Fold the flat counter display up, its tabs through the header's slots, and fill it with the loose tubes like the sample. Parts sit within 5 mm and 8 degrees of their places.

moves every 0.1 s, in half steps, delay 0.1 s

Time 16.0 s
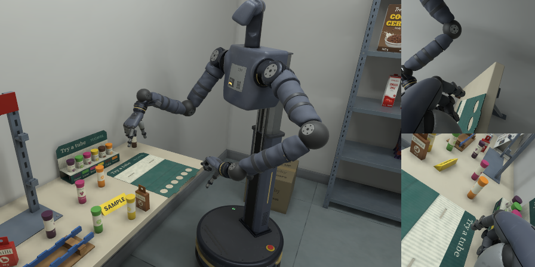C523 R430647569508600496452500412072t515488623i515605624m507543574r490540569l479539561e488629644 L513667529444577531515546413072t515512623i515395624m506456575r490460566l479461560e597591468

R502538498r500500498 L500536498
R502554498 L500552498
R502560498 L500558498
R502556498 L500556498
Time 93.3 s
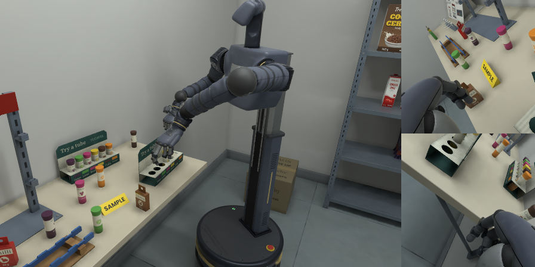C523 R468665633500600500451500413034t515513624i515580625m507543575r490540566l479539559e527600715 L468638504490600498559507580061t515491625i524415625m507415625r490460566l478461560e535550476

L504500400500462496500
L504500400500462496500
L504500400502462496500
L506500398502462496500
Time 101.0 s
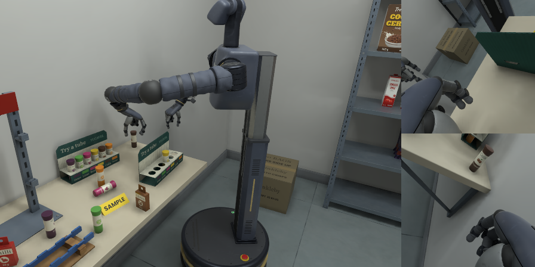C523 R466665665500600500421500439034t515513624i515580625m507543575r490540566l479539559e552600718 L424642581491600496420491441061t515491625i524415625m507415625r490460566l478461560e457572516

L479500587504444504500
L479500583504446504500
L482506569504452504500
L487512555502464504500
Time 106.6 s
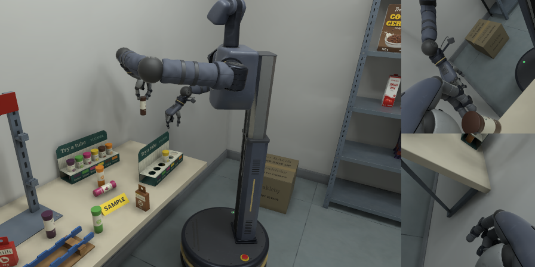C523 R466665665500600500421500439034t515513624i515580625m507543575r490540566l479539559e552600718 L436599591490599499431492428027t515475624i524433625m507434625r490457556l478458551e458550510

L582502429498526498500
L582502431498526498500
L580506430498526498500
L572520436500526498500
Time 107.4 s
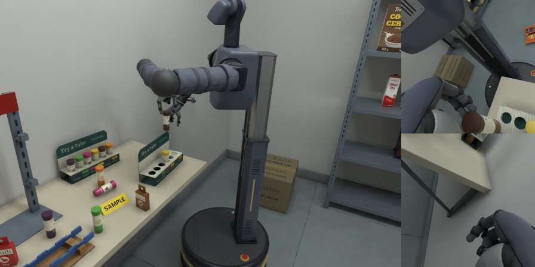C523 R466665665500600500421500439034t515513624i515580625m507543575r490540566l479539559e552600718 L467610564491600502409492460027t515475624i524433625m507434625r490457556l478458551e473555484

L519584483500516498500
L513578491500510500500
L506568494500506500500
L502558498t500489498i499506498
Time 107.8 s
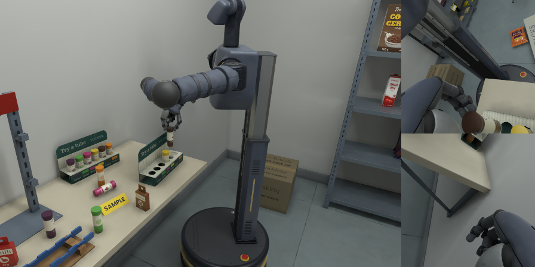C523 R466665665500600500421500439034t515513624i515580625m507543575r490540566l479539559e552600718 L471628561492600502405493471027t515475624i524433625m507434625r490457556l478458551e474565483

L500550500e498518506
L500536500
L500522500
hold
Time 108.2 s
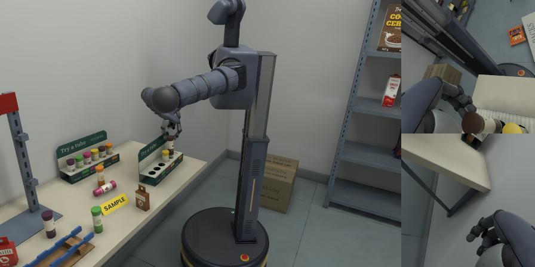C523 R466665665500600500421500439034t515513624i515580625m507543575r490540566l479539559e552600718 L471638561492600503405493471027t515476625i523434625m507434625r490457556l478458551e474569484

hold
hold
hold
L500504500500500502500
L500508500502500504500
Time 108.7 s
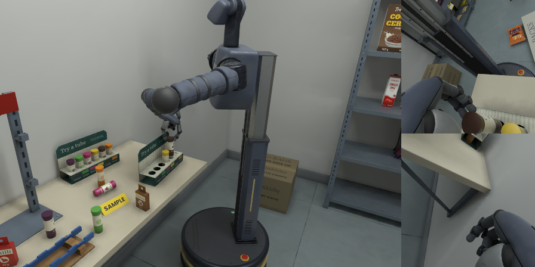C523 R466665665500600500421500439034t515513624i515580625m507543575r490540566l479539559e552600718 L471638561492600503405493471027t515476625i523434625m507434625r490457556l478458551e474570484

L500512500502500504500
L500514498502500504500
L500516500
L500520500
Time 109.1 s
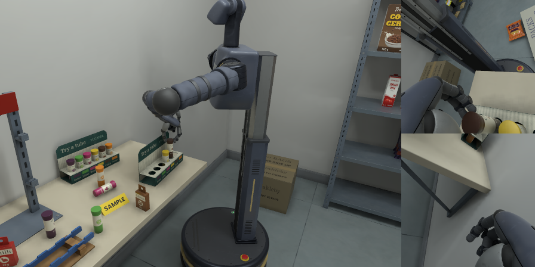C523 R466665665500600500421500439034t515513624i515580625m507543575r490540566l479539559e552600718 L471641561489599504405490471027t515476625i523434625m507434625r490457556l478458551e474571484

L500526500
L500530500
L500532500
L500532500
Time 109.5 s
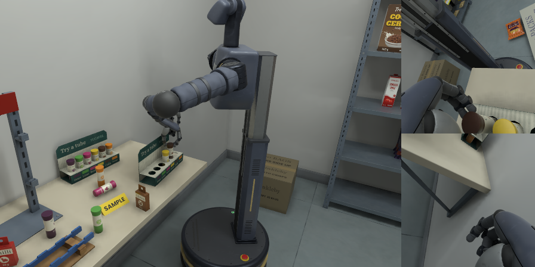C523 R466665665500600500421500439034t515513624i515580625m507543575r490540566l479539559e552600718 L471647561489599504405490471027t515476625i523434625m507434625r490457556l478458551e474574485

L502526500
L502518500
L500510500
hold
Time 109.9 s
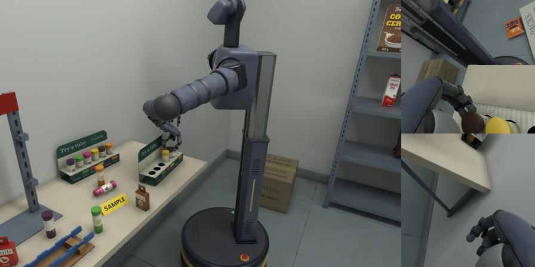C523 R466665665500600500421500439034t515513624i515580625m507543575r490540566l479539559e552600718 L471652561489599504405490471027t515476625i523434625m507435625r490457556l478458551e474577485

hold
Lt501491498i500503499m500504499
L500502500t500497500i500501500m500501500
L500500500t500501500i500499500m500499500
L500498498t500502500i500498500m500498500
L500490498t500503500i500497500m500497500
L502482498t500504500i500496500m500496500
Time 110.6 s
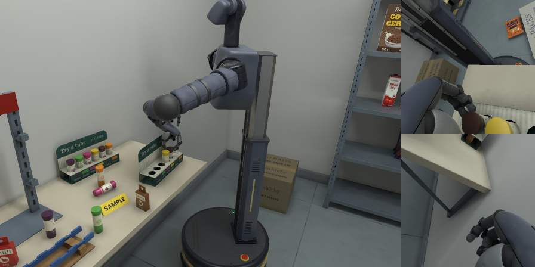C523 R466665665500600500421500439034t515513624i515580625m507543575r490540566l479539559e552600718 L471652561489599504405490471031t515478625i524432625m507433625r490457556l478458551e475577485

L506470496500502500500t500510500i500488501m500487500r500502504l500501504
L512458493500506500500t500512500i500486501m500485500l500501503
L511452487500514500500t500509500r500502507l501502505
L505450482500524500500i500495500l500500503
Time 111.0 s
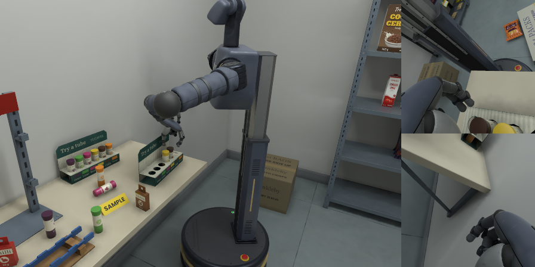C523 R466665665500600500421500439034t515513624i515580625m507543575r490540566l479539559e552600718 L473644560489599505404490474055t515489625i524419626m507419625r490459559l478460554e475574484

L491450481500538500500r500500504l500500503
L477452479498550500500r500500502l500500502
L469458478498556498500r500500502e477466521
L465464478500558498500t500499500l500500501
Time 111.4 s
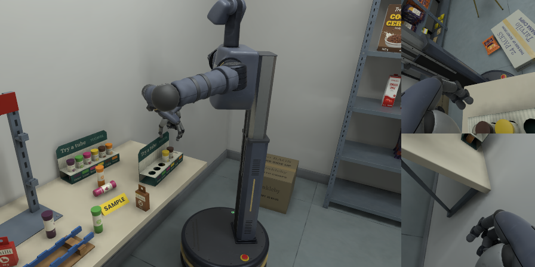C523 R466665665500600500421500439034t515513624i515580625m507543575r490540566l479539559e552600718 L470633555490599508401490506061t515492625i524416626m507416625r490460564l478460557e474568484

L459474476500558500500l500500501
L456484471498558500500
L452494469498558500500r500500501l501501501
Re500502500 L450500467500558500500l501501501e485466519
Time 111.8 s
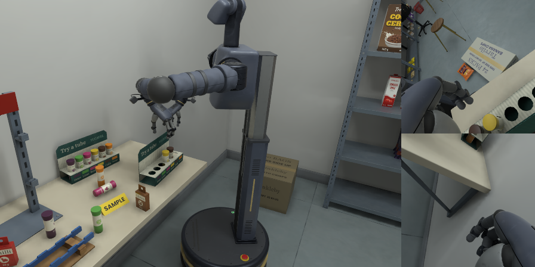C523 R466665665500600500421500439034t515513624i515580625m507543575r490540566l479539559e552600718 L461628550496599511413491548060t515491625i524416626m507416625r490460565l478460559e470562489

L450500469500560500500e485446523
L450498469500560502500e491452516
L450500469500558502500e495474510
L450500467498558500500e500482502
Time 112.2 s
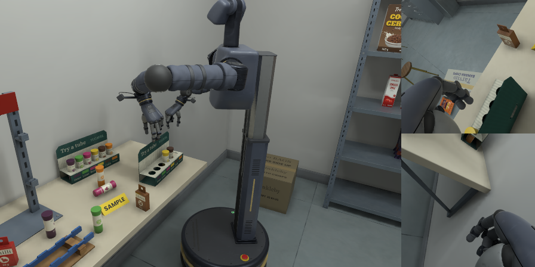C523 R466665665500600500421500439034t515513624i515580625m507543575r490540566l479539559e552600718 L450628543500599512443490581060t515491625i524416626m507416625r490460566l479461559e467554492

L450500467498558500500
L450500467500558502500
L450500469500560502500
L450500469500560500500
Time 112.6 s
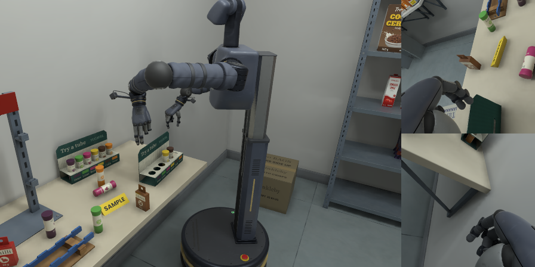C523 R466665665500600500421500439034t515513624i515580625m507543575r490540566l479539559e552600718 L438628535505599510483491598060t515491625i524416626m507416625r490460566l479461559e468551492

L450500469500558500500
L450500469500558502500
L450500469500558502500
L452500469500558502500
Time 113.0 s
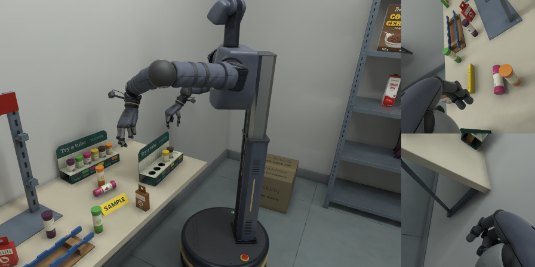C523 R466665665500600500421500439034t515513624i515580625m507543575r490540566l479539559e552600718 L427628528509599507528491596060t515491625i524416626m507416625r490460566l479461559e471549488

L452500467500560502500
L452500469500560500500
L452504469500558500500
L454510471500558502500
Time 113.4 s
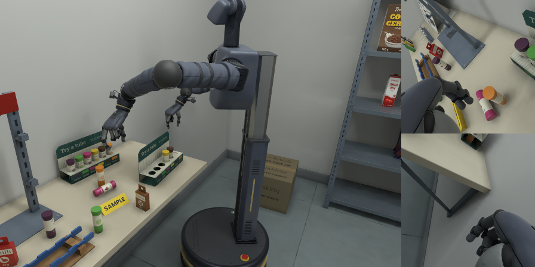C523 R466665665500600500421500439034t515513624i515580625m507543575r490540566l479539559e552600718 L416629521511599502567491574060t515491625i524416626m507416625r490460566l479461559e476548482

L457520474500558502500
L463530476502558502500
L467540480502558500500
L471544482500554500500
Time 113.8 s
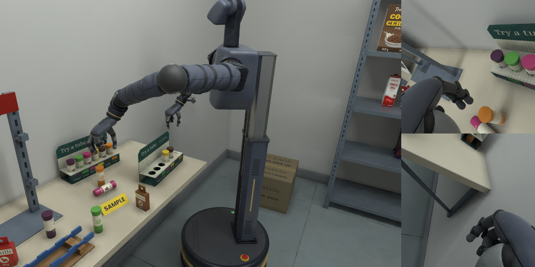C523 R466665665500600500421500439034t515513624i515580625m507543575r490540566l479539559e552600718 L407634515510599497592492538060t515491625i524416626m507416625r490460566l479461559e480551477

L477544485502544502500
L485542489502534502500
L490532493502520502500
L496520498500510500500
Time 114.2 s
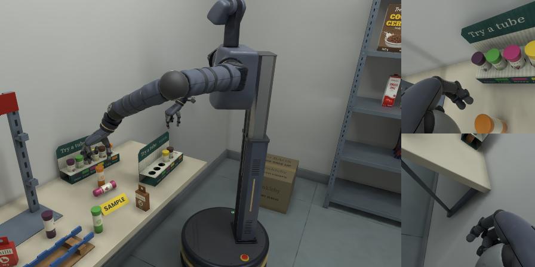C523 R466665665500600500421500439034t515513624i515580625m507543575r490540566l479539559e552600718 L402643512509599494599492507060t515491625i524416626m507416625r490460566l479461559e482555476

L500510500
L500504502
hold
hold
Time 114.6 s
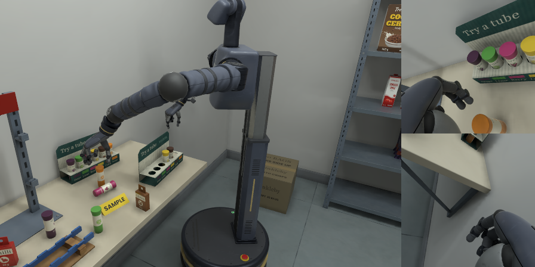C523 R466665665500600500421500439034t515513624i515580625m507543575r490540566l479539559e552600718 L402645512509599493600492505060t515491625i524416626m507416625r490460566l479461559e481557476

L502506500t500497500i500503500m500504500
L502514498502498500500t500496500i500504500m500505500
L500524498i500505500m500505500
L500530498t500496500i500505500m500505500
L502528498i500505500m500505500
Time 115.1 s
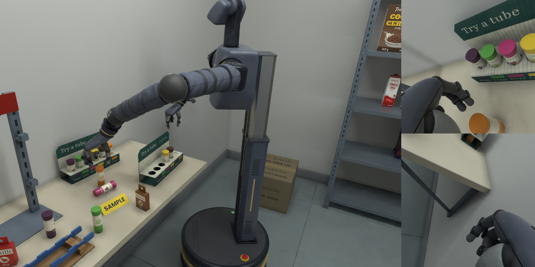C523 R466665665500600500421500439034t515513624i515580625m507543575r490540566l479539559e552600718 L402648512509599494599492506052t515488625i524420626m507421625r490460566l479461559e481558476

L500520500500500502500t500496500i500506500m500505500
Lt500496500i500506500m500505500
Lt500496500i500506500m500505500
Lt500495500i500506500m500505500
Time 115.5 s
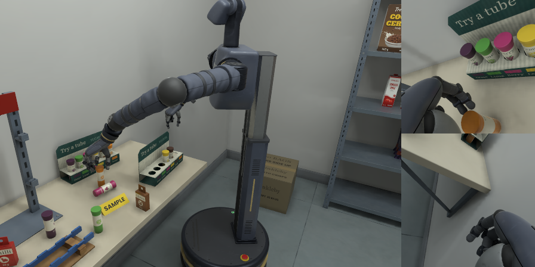C523 R466665665500600500421500439034t515513624i515580625m507543575r490540566l479539559e552600718 L402652512508600494600492506041t515483625i524427626m507427625r490460566l479461559e480561477

Lt500495500i500506500m500505500
Lt500494500i500506500m500505500
Lt500494500i500507500m500505500
Lt500499500i500502500m500505500
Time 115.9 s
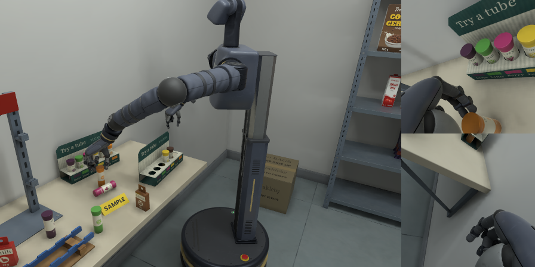C523 R466665665500600500421500439034t515513624i515580625m507543575r490540566l479539559e552600718 L402652512508600494600492506030t515478625i524434626m507433625r490460566l479461559e480561477

Lt500494499i499503499m500501499r500500499
L502494500t501489497i499504498m500502498r500500498l500499498
L500486500t501484496i499506498m499504498r500500497l501500497
L500474500t501486497i499507498r500500497l501500497
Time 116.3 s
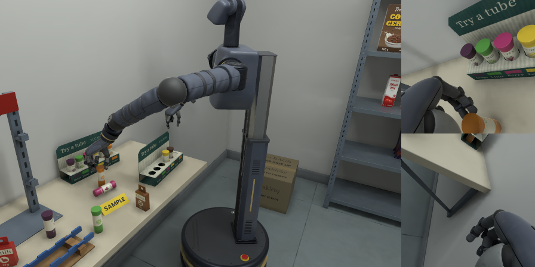C523 R466665665500600500421500439034t515513624i515580625m507543575r490540566l479539559e552600718 L402652512508600494600492506028t515477625i524435626m507434625r490460565l479461559e480561477

L500468500t501488497m500506498r500500497l501500498e502478498
L500472500i499508498m500506498r500500497l500500498
L500480500r499500497l500500498
hold
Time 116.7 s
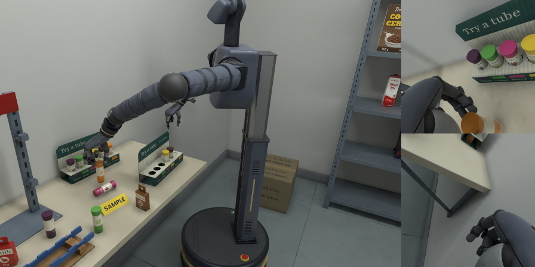C523 R466665665500600500421500439034t515513624i515580625m507543575r490540566l479539559e552600718 L402646512508600494600493506027t515476624i524435626m506434625r491460562l479461556e481557476

L500496500r500500497l500499498
hold
hold
L502492500r500499498l500499498
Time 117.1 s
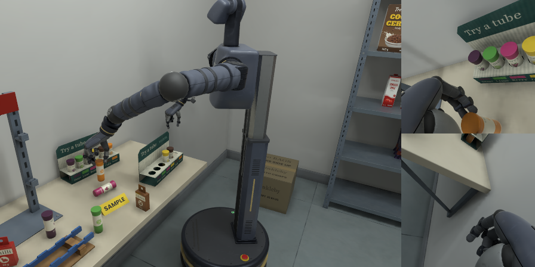C523 R466665665500600500421500439034t515513624i515580625m507543575r490540566l479539559e552600718 L402645512508600494600492506026t515476624i524436626m506434625r490460559l479460553e482556476

L504484500500498500500
L514478497500488500500
L529476492500478500500r499499499l500499499
L547480487500464500500
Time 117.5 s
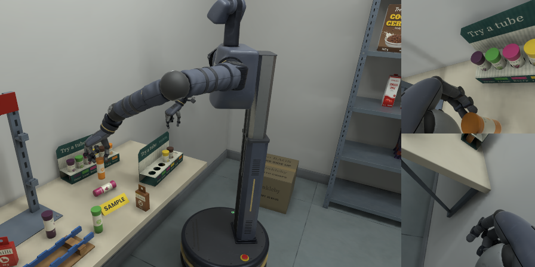C523 R466665665500600500421500439034t515513624i515580625m507543575r490540566l479539559e552600718 L403642512508600495599492510026t515476624i524436626m506434625r490459557l478459551e483555475

L563484484500452500500
L571488480500446498500r500498500
L575490480500442498500
L577490480500442498500
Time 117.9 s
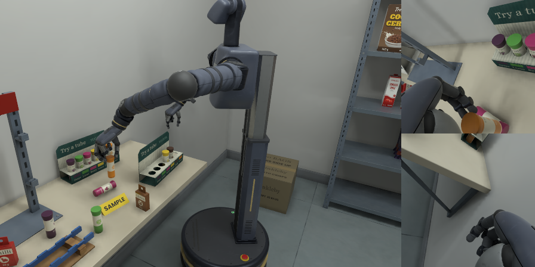C523 R466665665500600500421500439034t515513624i515580625m507543575r490540566l479539559e552600718 L416638508509600498591492542026t515476624i524436626m506434625r490458556l478458551e489554470

L577492480500442498500e521494487
L577492478500440498500
L579492478500440498500
L579492484500440498500
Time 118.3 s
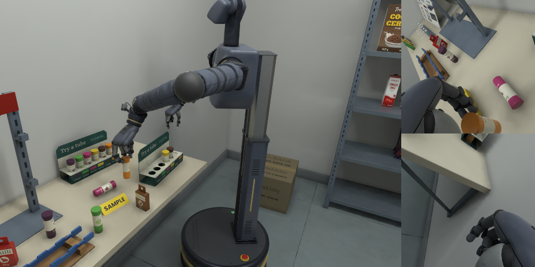C523 R466665665500600500421500439034t515513624i515580625m507543575r490540566l479539559e552600718 L433636504509600503563492577026t515476624i524436626m506434625r490457556l478458551e495554466

L579490492500440498500
L576488504500440498500
L575488514500440496500
L575488524500440496500
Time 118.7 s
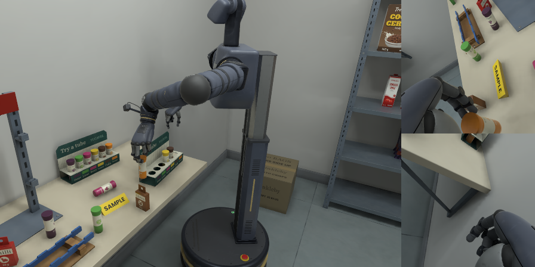C523 R466665665500600500421500439034t515513624i515580625m507543575r490540566l479539559e552600718 L450634502507600507523492597026t515476624i524436626m506434625r490457556l478458551e499555464

L570488534500440498500e486496507
L564488544500440498500
L559486551500440496500
L551486559502440498500
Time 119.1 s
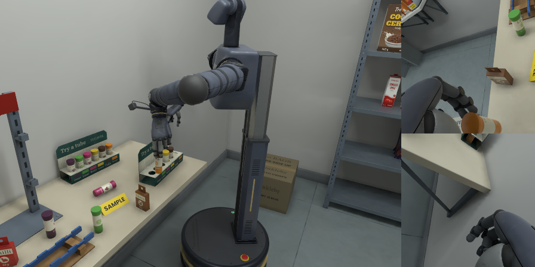C523 R466665665500600500421500439034t515513624i515580625m507543575r490540566l479539559e552600718 L465631509503600509478492597026t515476624i524436626m506434625r490457556l478458551e496555466

L544488567502440498500
L534488572502440498500
L524488575502440498500
L512490579502440498500e456500534
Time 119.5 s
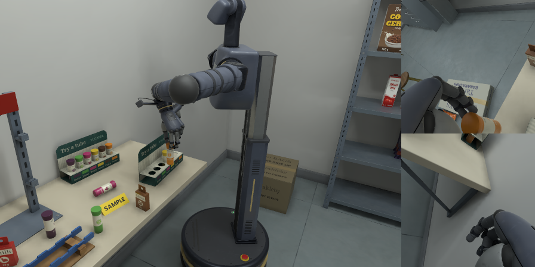C523 R466665665500600500421500439034t515513624i515580625m507543575r490540566l479539559e552600718 L475628522499599510438491578026t515476624i524436626m506434625r490457556l478458551e489557470

L503492582502440498500e456498536
L499490582502440498500e460498536
L499490584502440498500
L499492584504440500500
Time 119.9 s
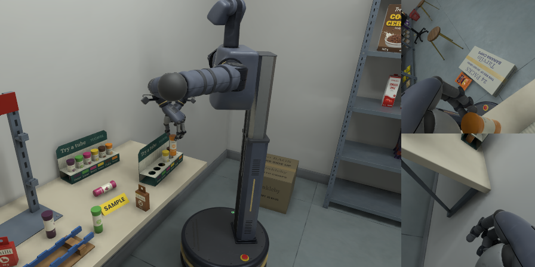C523 R466665665500600500421500439034t515513624i515580625m507543575r490540566l479539559e552600718 L476625539495600508410492543026t515476624i524436626m506434625r490457556l478458551e479556478

L497492584504440500500
L497492584504440500500
L497494582502442500500
L498502572502450500500
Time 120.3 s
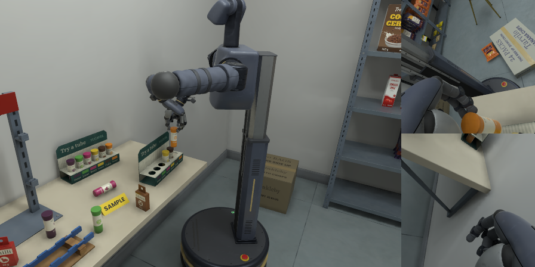C523 R466665665500600500421500439034t515513624i515580625m507543575r490540566l479539559e552600718 L476624557491599505400491499026t515476624i524436626m506434625r490457556l478458551e473557484

L499514558504460500500
L498532538504472500500
L499546518502486500500
L500552508502494500500e496522506
